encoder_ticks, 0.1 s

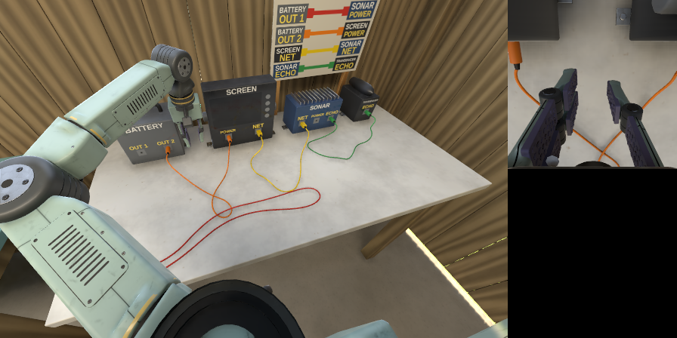R joints -46 100 79 89 85 95 136, 802 9 910, 13 0 -99, -1 -100 0, 32. Torso joints 591. Base. Head -17 47. Camera 232 -24 1321, 66 -20 -73, -30 -95 0
1519,3185,2946,3063,3019,3134,3601,32,591,0,0,2048,1852,2577

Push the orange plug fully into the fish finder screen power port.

1577,3195,2954,3086,3027,3118,3520,32,591,0,0,2048,1852,2577
